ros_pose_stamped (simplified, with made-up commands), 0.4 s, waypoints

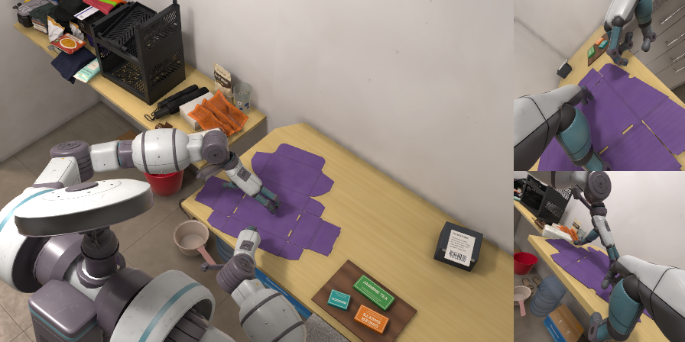R 494 -75 927, 31 9 -95, 91 27 32, 35, tips 23 20 140, 23 96 141, 8 54 93. L 668 44 927, 21 2 -98, -8 100 0, 119, tips 21 38 135, 30 -153 136, 6 -154 137. Base. Camera -294 -599 2486, 53 34 -77, 57 -82 3
right_pose: {position: {x: 0.4938, y: -0.0754, z: 0.9272}, orientation: {x: 0.590, y: 0.791, z: 0.130, w: 0.099}}
right_gripper: {position: 0.0349}
right_thumb: {thumb_x: 0.0227, thumb_y: 0.0199, thumb_z: 0.1399}
right_index: {index_x: 0.0232, index_y: 0.0963, index_z: 0.1413}
right_middle: {middle_x: 0.0083, middle_y: 0.0541, middle_z: 0.0930}
left_pose: {position: {x: 0.6681, y: 0.0443, z: 0.9270}, orientation: {x: -0.040, y: 0.994, z: 0.005, w: 0.106}}
left_gripper: {position: 0.1190}
left_thumb: {thumb_x: 0.0212, thumb_y: 0.0376, thumb_z: 0.1353}
left_index: {index_x: 0.0297, index_y: -0.1535, index_z: 0.1362}
left_middle: {middle_x: 0.0060, middle_y: -0.1541, middle_z: 0.1375}
base: {forward: 0.0000, left: 0.0000, turn_left: 0.000}

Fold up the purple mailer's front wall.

right_pose: {position: {x: 0.4934, y: -0.0754, z: 0.9261}, orientation: {x: 0.590, y: 0.791, z: 0.129, w: 0.098}}
right_gripper: {position: 0.0351}
right_thumb: {thumb_x: 0.0228, thumb_y: 0.0198, thumb_z: 0.1399}
right_index: {index_x: 0.0233, index_y: 0.0962, index_z: 0.1411}
right_middle: {middle_x: 0.0083, middle_y: 0.0541, middle_z: 0.0923}
left_pose: {position: {x: 0.6779, y: 0.0544, z: 0.9224}, orientation: {x: -0.075, y: 0.992, z: 0.003, w: 0.105}}
left_gripper: {position: 0.1186}
left_thumb: {thumb_x: 0.0211, thumb_y: 0.0375, thumb_z: 0.1353}
left_index: {index_x: 0.0304, index_y: -0.1537, index_z: 0.1363}
left_middle: {middle_x: 0.0061, middle_y: -0.1536, middle_z: 0.1378}
base: {forward: 0.0000, left: 0.0001, turn_left: 0.000}
